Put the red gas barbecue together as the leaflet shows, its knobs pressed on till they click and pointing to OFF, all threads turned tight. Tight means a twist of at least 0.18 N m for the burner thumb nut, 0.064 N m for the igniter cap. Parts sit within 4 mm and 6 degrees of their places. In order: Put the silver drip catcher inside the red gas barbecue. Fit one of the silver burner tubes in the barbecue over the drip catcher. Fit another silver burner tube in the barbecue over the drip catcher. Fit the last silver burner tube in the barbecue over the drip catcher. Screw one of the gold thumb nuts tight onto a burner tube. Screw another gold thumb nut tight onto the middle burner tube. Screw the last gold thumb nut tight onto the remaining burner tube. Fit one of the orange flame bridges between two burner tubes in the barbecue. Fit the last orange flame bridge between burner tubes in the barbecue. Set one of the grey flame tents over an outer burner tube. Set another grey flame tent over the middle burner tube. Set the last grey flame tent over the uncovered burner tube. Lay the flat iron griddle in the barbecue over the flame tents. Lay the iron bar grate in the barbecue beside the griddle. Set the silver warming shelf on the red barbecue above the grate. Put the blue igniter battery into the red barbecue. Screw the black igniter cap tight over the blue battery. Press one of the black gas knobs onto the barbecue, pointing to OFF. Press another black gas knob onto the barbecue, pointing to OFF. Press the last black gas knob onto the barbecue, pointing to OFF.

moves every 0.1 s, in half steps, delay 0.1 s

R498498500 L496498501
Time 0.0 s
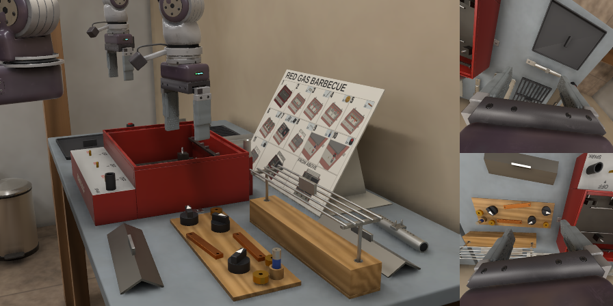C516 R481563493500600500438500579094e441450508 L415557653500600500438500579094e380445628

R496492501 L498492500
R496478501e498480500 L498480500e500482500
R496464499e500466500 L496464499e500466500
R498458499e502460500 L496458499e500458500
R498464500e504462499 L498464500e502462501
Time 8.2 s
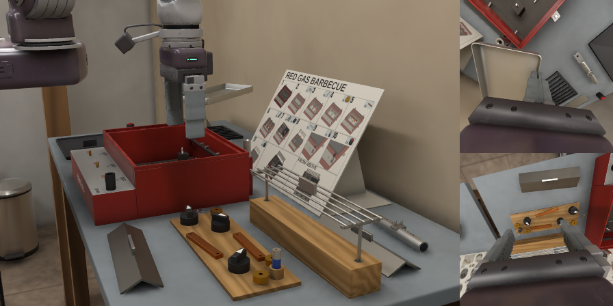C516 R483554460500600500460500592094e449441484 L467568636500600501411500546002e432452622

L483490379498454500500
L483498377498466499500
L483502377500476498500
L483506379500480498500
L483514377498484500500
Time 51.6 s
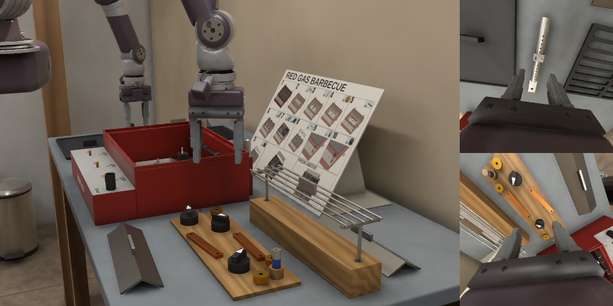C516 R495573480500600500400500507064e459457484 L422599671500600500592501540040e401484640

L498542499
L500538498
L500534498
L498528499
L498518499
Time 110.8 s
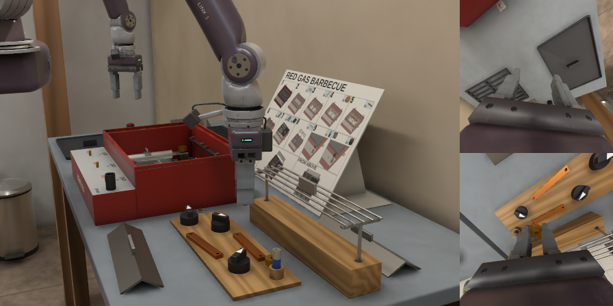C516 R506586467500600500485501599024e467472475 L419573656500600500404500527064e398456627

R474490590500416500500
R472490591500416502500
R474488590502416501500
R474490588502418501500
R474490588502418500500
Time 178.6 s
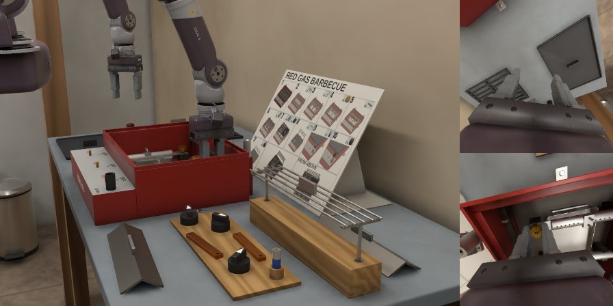C516 R488600550500600500406500465024e459482530 L418573656500600500404500527064e398456627

R500498502502542500500
R500498502502570500500
R500498502502600500500
R500498502502612500500
R500498502500614500500
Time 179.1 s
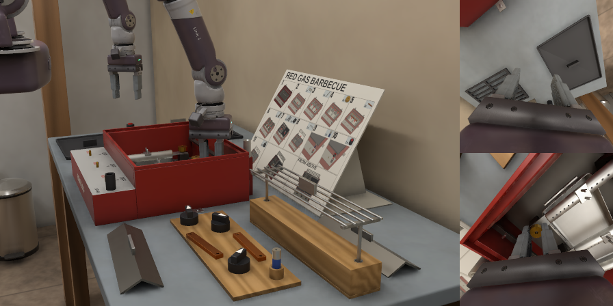C516 R488600550500600500403500524024e459482530 L418573656500600500404500527064e398456627

R502498501502616500500
R502498501501610498500
R502498500501582498500
R502498500501554498500
R502498500502542500500
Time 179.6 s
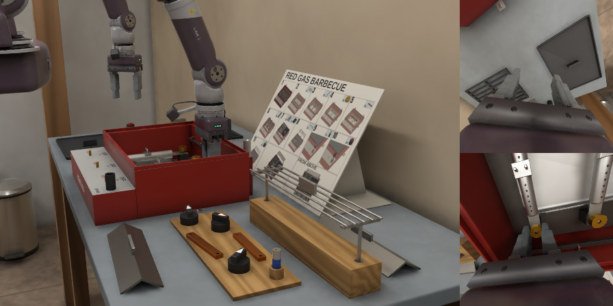C516 R488600551500600500466500594024e459483531 L418573656500600500404500527064e398456627

R502498500502538500500
R502498500500538498500
R502498500500542498500
R502498500501570498500
R502498500501598498500
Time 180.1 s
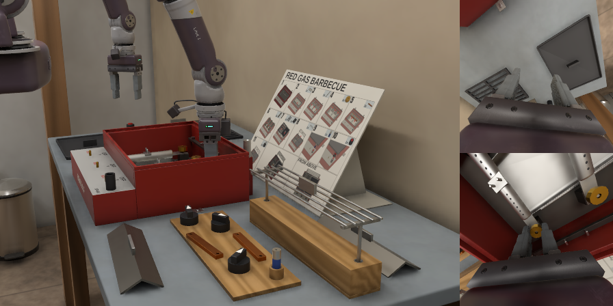C516 R488600551500600499505501600024e459483531 L418573656500600500404500527064e398456627

R502498500501612498500
R501496498501616498500
R501496498501616498500
R501496498502614500500
R501496498501614498500
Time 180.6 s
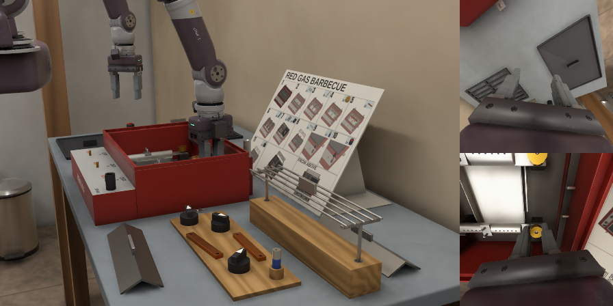C516 R488600551500600500593500538024e459483530 L418573656500600500404500527064e398456627

R501496498500616498500
R501496498500616498500
R500496498501606498500
R500496498501566498500
R500496498500518500508
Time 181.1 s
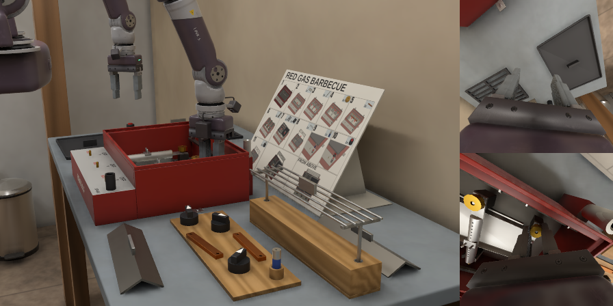C516 R488600551501600500584500446024e459483530 L418573656500600500404500527064e398456627

R500494498500458500500
R497492497500412500500
R497494497500392500500
R500498498500388500500
R500498498498390500500
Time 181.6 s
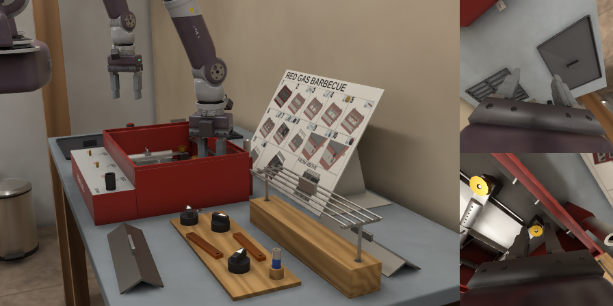C516 R488599551501600500599499487032e459482530 L418573656500600500404500527064e398456627

R500498498498390500500
R498498499500390500500
R497498497500390502500
R499498496500390502500
R500500498500390500500
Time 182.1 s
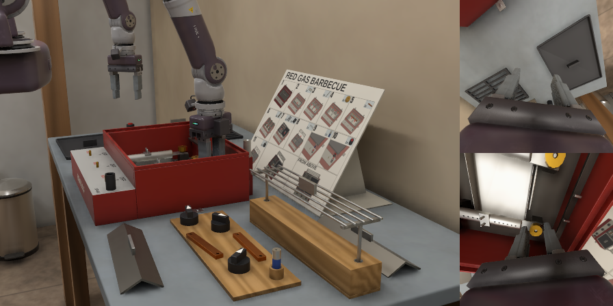C516 R488599551501600500561500580032e459482530 L418573656500600500404500527064e398456627

R500500498500390500500
R498498499500388500500
R500498498500388500500
R500498498498390500500
R499498496498390500500
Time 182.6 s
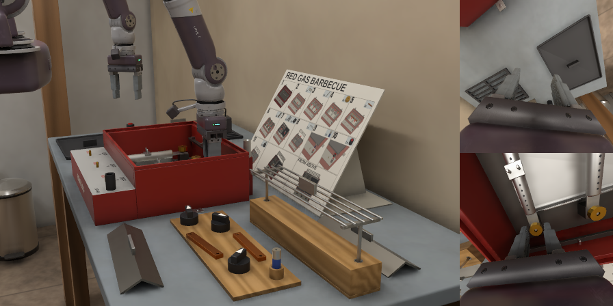C516 R489599551501600500461500592032e459482530 L418573656500600500404500527064e398456627

R497498497500390500500
R498498499500390500500
R500498498500390500500
R500500498500390500500
R500504498500390500500
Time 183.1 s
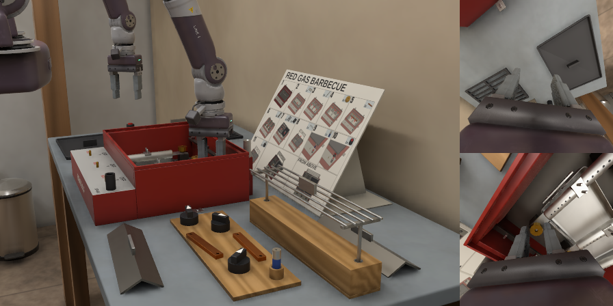C516 R488599551501600500401501512032e459481530 L418573656500600500404500527064e398456627

R500504498500390500500
R500502498500398500500
R498500499500436500500
R498500499500476500500
hold
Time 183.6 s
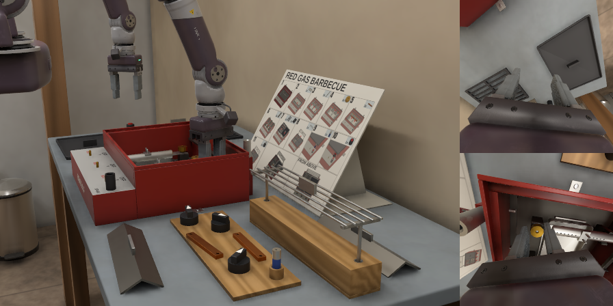C516 R489600551501600500429501429032e459482531 L418573656500600500404500527064e398456627

hold
R499498496500548500489
R499498496500596500500
R500498498500610498500
R500498498500610498500
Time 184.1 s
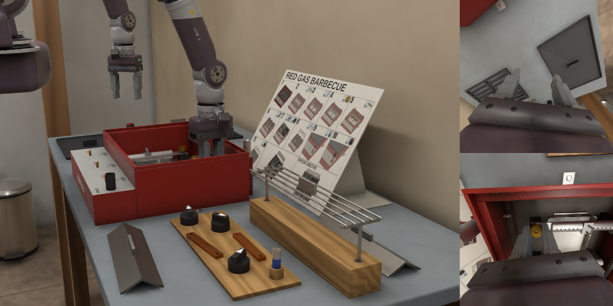C516 R488600551500600500410500456024e459483531 L418573656500600500404500527064e398456627

R500498498502612500500
R499498496502612500500
R499498496500610500500
R499498496500606500500
R500498498500580500500
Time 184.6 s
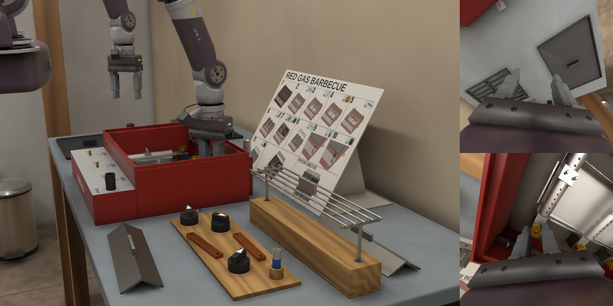C516 R488600551500600500417500556024e459483530 L418573656500600500404500527064e398456627

R500498498500552500500
R500498498500538498500
R500498498500536498500
R500498498502536500500
R500498498502542500500
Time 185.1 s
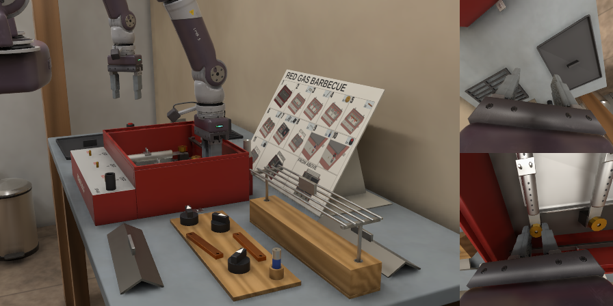C516 R488600551501600500459501591024e459483531 L418573656500600500404500527064e398456627

R500498498500568500500
R500498498500596500500
R500498498500608500500
R500498498501604498500
R500498498501580498500
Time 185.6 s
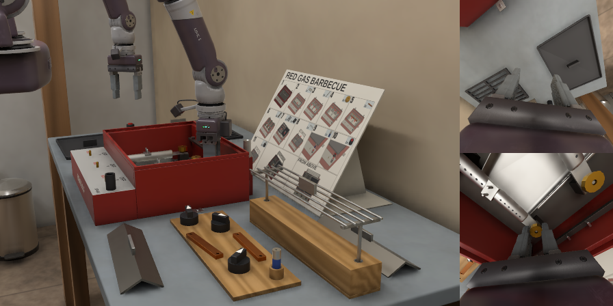C516 R488600551500600500529500596024e459483530 L418573656500600500404500527064e398456627

R500498498500492500500
hold
hold
hold
hold
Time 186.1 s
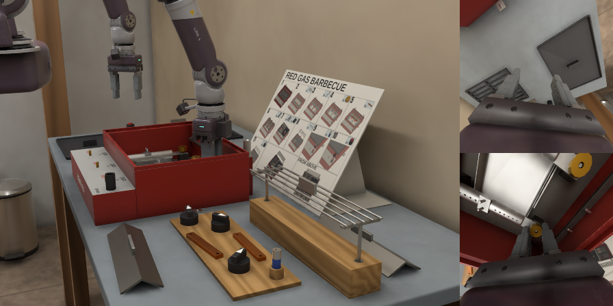C516 R489600551501600500544500590025e459483530 L418573656500600500404500527064e398456627

R498498499500502500490
R498498499500506500500
R498498499500516500500
R498498499500528500500
R498498499500534500500
R498498499500532500500
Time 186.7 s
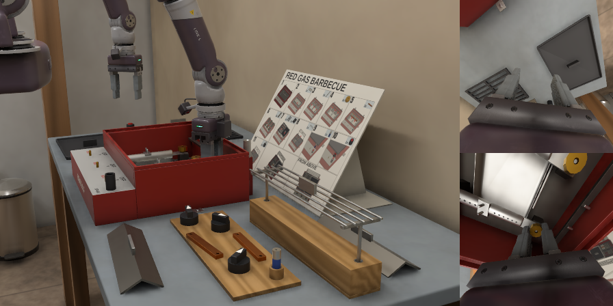C516 R489600551501600500553500585024e459483531 L418573656500600500404500527064e398456627

R498498499502520500500
R500498498502510500500
hold
hold
R500498498500502500510
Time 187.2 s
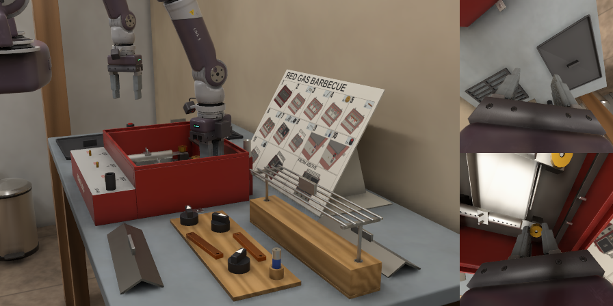C516 R488600551500600500564500576024e459483530 L418573656500600500404500527064e398456627

R500498498500502500509
hold
hold
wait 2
R498488499
R498468499
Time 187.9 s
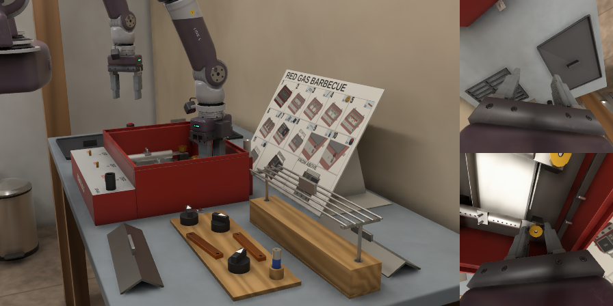C516 R489600551500600500565500576033e459483530 L418573656500600500404500527064e398456627

R498448499
R500436498
R500428492500502502531
R501424485
R507432461500506502500
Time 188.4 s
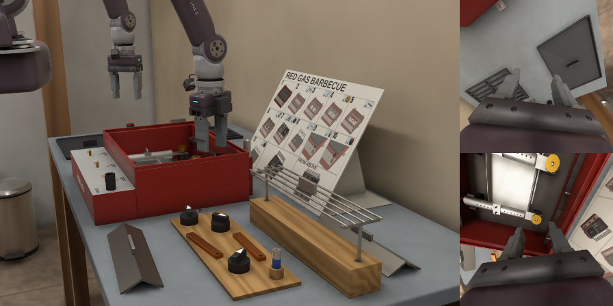C516 R489584550500600501566499575064e456471528 L418573656500600500404500527064e398456627

R517446426498512500500
R525466397498516500500
R528484384500518500500
R527494382500518500500
R527496382498520500500
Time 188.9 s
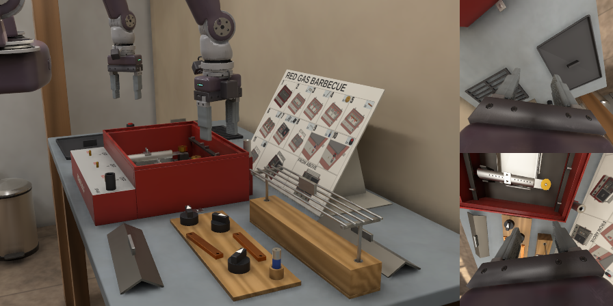C516 R495574527500600501575499566064e457459514 L418573656500600500404500527064e398456627

R527498382498520500500
R527500382498518500500
R527506382498518500500
R526514385498518500500
R525528389498518499500
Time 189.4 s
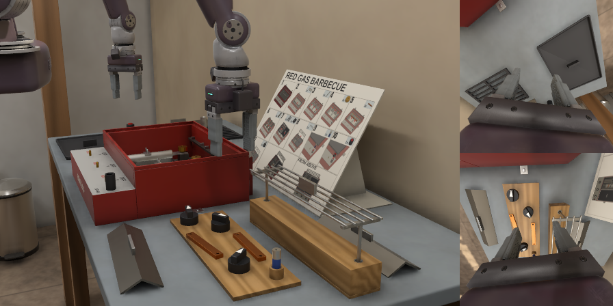C516 R502574496499600501585500552064e462460495 L418573656500600500404500527064e398456627

R524544394498518499500
R520558411500514500500
R514570437500510498500
R506568464498506499500
R501552485
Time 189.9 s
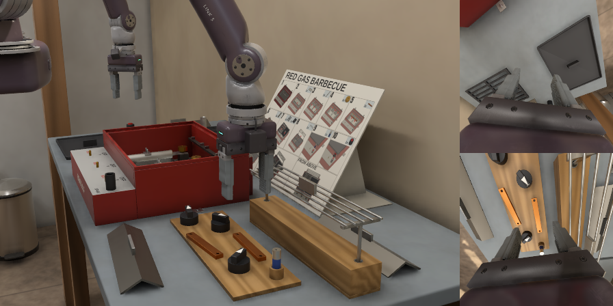C516 R508589473499600501591500541064e468473479 L419573655500600500404500527064e398456627

R501530496
R500512498
hold
hold
hold
